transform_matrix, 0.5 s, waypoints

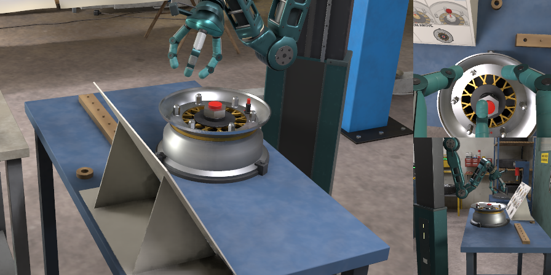R 372 -205 251, 30 -22 -93, -92 -30 -23, 61, tips 0 -38 153, 34 19 152, -34 19 152. Base. Camera 1811 284 813, -86 -26 -44, -31 95 4
matrix: 0.229 -0.925 0.304 0.372 -0.929 -0.301 -0.217 -0.205 0.292 -0.232 -0.928 0.251; gripper: 0.061; thumb: 0.000 -0.038 0.153; index: 0.034 0.019 0.152; middle: -0.034 0.019 0.152
base: 0.000 0.000 0.000

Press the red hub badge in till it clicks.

matrix: 0.280 -0.894 0.349 0.382 -0.896 -0.374 -0.239 -0.210 0.344 -0.246 -0.906 0.260; thumb: 0.000 -0.038 0.152; index: 0.033 0.020 0.152
